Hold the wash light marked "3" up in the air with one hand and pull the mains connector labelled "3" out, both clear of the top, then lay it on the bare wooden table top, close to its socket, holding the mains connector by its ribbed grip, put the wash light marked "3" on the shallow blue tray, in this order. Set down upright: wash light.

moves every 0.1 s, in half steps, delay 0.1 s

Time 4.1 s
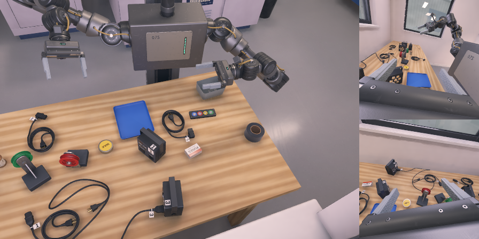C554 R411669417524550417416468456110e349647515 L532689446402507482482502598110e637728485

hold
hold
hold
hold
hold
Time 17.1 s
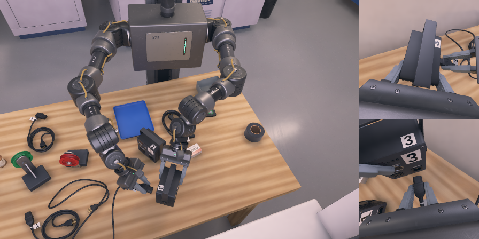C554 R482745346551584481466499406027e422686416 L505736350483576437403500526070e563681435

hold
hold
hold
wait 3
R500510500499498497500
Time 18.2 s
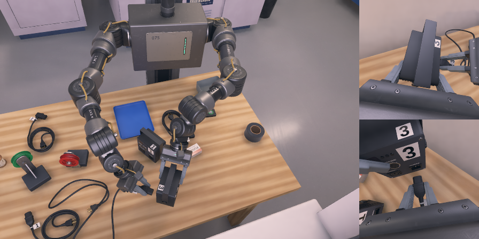C554 R482752345556581482470500405027e423693416 L505736351483576437403500526070e563682435

R502574494497492490500
R501558498
R500544500499500497500e521532501
R500528500e515522501
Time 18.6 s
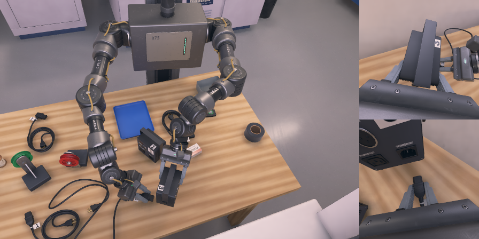C554 R483767344562577484475500403027e427701416 L505736350483576437403500526070e563681435

R499520502e512516502
R500508500e506506502
R502502501e504502501
Re504500501
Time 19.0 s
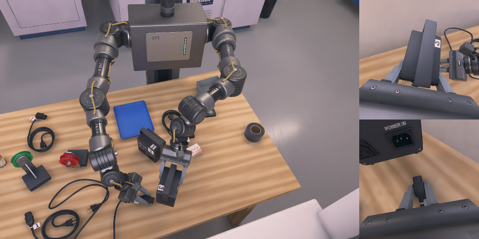C554 R483770343562577483474500403027e429703416 L505736350483576437403500526070e563682435

hold
R499498502
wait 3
R497500501
hold
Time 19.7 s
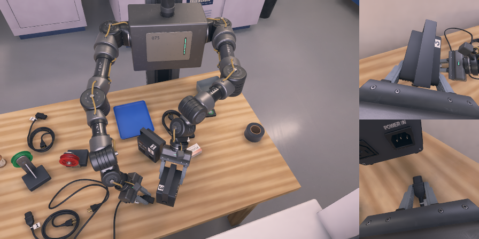C554 R483770344562577483474500403027e429703416 L505736350483576437403500526070e563682435

hold
hold
R500498500500500500521
hold
hold
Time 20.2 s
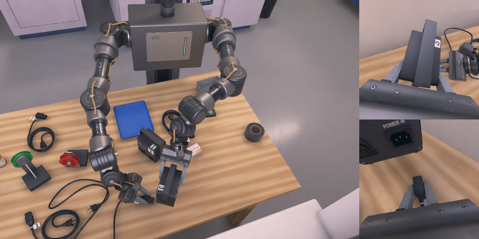C554 R483770343562577483474500403027e429703416 L505736351483576437403500526070e563682435

hold
R499498502
hold
R495492502 L499492502
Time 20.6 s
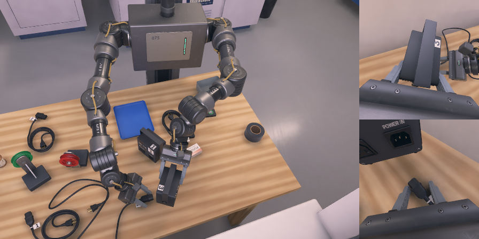C554 R483770343562577483474500403048e429703416 L505736350483576437403500526070e563682435

R486482504 L499488504
R472464507 L497482508
R456446512 L497478509
R440430513 L496472511498502499500
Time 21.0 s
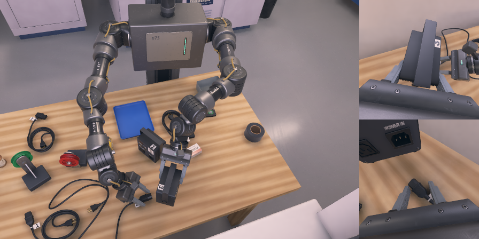C554 R477764344562577483474500403048e420700417 L505734351483575437403500526070e564680435

R427424509 L495468513498504499500
R421422503 L495462515497504501500
R418422498 L494458517497504501500
R419426496 L494454519499504502500
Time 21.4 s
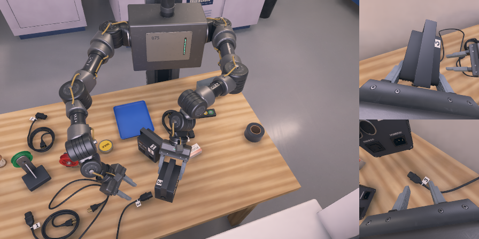C554 R462748345562577483474500403048e409691418 L504727354482575437404500528070e565676435

R415424494e490434505 L491452520500506500500
R415426494e495430509 L493450521498506499500
R415424494e502432507 L493452521498506499500
R419426496e513442506 L494454517497504501500
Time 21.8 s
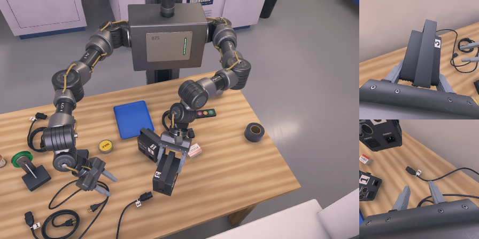C554 R444733343562577483474500403048e408677420 L502718358479576438405500532070e566671436

R420424494 L495460515497504501500
R420428494 L495466513
R421430496 L496470511
R433442498 L494476511499502502500
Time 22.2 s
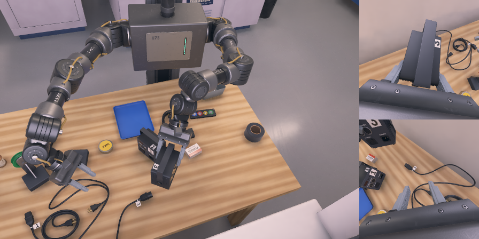C554 R428718342562577483474500403048e409669421 L501712360478575438406500534070e566667437

R450458498 L497480509
R471476499 L501486504498502499500
R489490501 L502492501
hold
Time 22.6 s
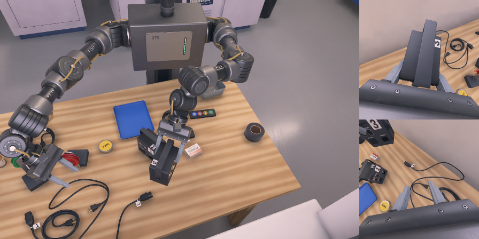C554 R421712341562577484474500403048e408668421 L501710361477576439406500535070e566665438

hold
L494494519497504501500
L485494539497510501500
L474494565499516502500
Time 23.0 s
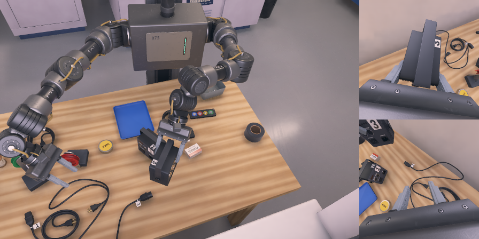C554 R421712341562577483474500403048e407668421 L500710363476575439407500537070e568665438

L463492583500520500500e521486505
L456492599498524499500e520474509
L452494608498528499500e518478508
L454496611500528500500e513484506
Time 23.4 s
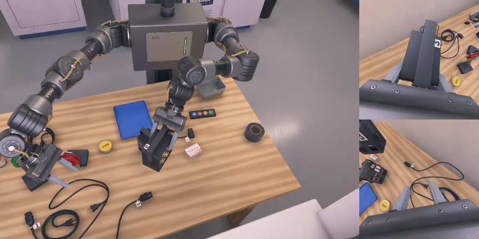C554 R421712341562577483474500403048e407668421 L491709383466575444415501552070e572662439

L454494611500528500500e505470510
L454496611499528502500e501468511
L453496613499528502500
L454498611500528500500
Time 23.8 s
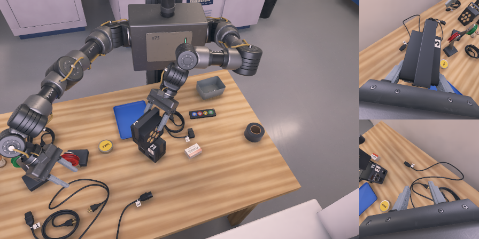C554 R421712341562577483474500403048e407668421 L482709402457575450425501566070e572657441

L451496612500530500500
L452498610500528500500
L454504611500528500500
L456520605500526500500
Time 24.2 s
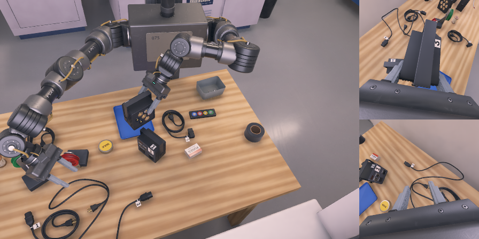C554 R421712341562577483474500403048e407668421 L472709425449576460439501580070e566655441

L460542598499524502500
L468568576499520502500
L479590556499514502500
L487604538500510500500
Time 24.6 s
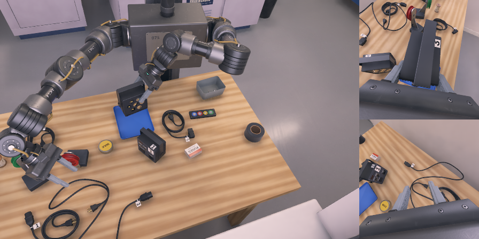C554 R421712341562577483474500403048e407668421 L465720442443576468453501588070e558663438

L490606530500508500500e474582483
L492598523500506500500e484584486
L496588518e491580490
L499568510e496566494
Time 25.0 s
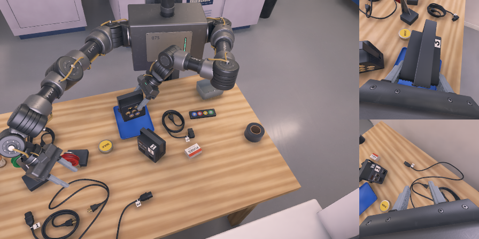C554 R421712341562577483474500403048e407668421 L462742448442576471457501590070e554681435

L500546506499502502500e503544497
L501528504
L501520503
R502498501500498500500 L501510503
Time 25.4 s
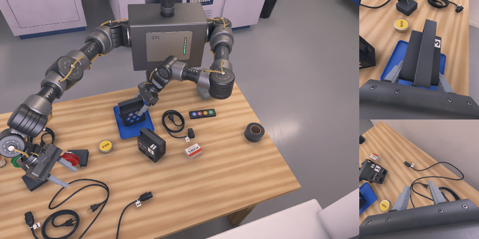C554 R421712341562577483474500403048e407668421 L462752449441576472458501591070e554688435

hold
hold
hold
R499498502 L500500500501500498529
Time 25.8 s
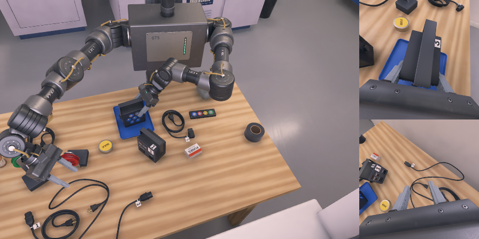C554 R421712341562577484475500403048e408669421 L462753449441576472458501591070e554689435

hold
hold
hold
L502498501
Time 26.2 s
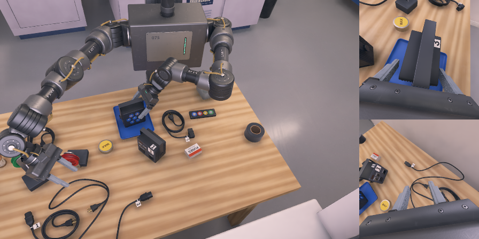C554 R421712341562577484475500403048e408669421 L462753449441576472458501591099e554689435

L507492504
L516480508
L527464513
L538450517
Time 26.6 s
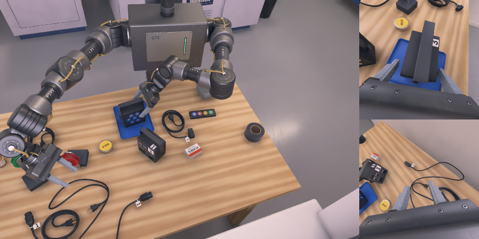C554 R421712341562577484475500403048e408669421 L466748451441576472458501591099e555684435

L545434517
L546422514
L538416507
L527422501
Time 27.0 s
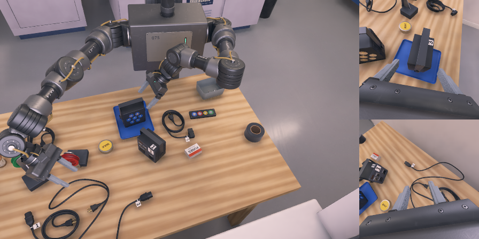C554 R421712341562577484475500403048e408669421 L474734453441576472458501591099e562668437

L516438497
L510458497
L505478498
L503492499
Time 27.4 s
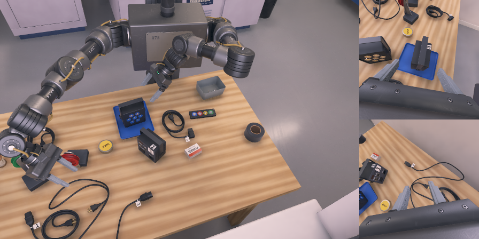C554 R421712341562577484475500403048e408669421 L476724453442576472458501591099e566660439

hold
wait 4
L500502500
hold
hold
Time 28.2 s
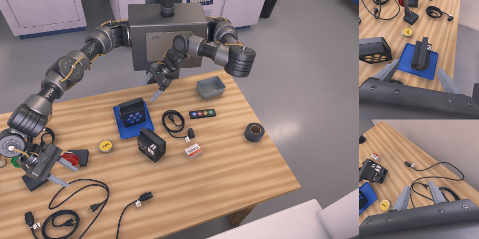C554 R421712341562577484475500403048e408669421 L476725452442576472458501591099e567660439

hold
hold
hold
hold
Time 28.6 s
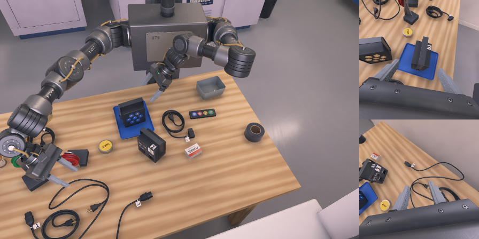C554 R421712341562577484475500403048e408669421 L476725452442576472458501591099e567660439

hold
hold
hold
hold
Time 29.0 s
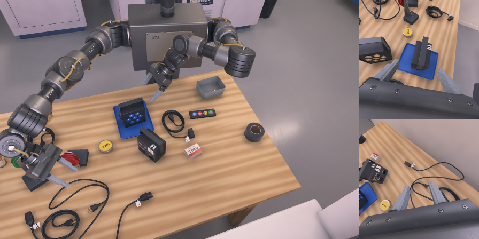C554 R421712341562577484475500403048e408669421 L476725452442576472458501591099e567660439

done
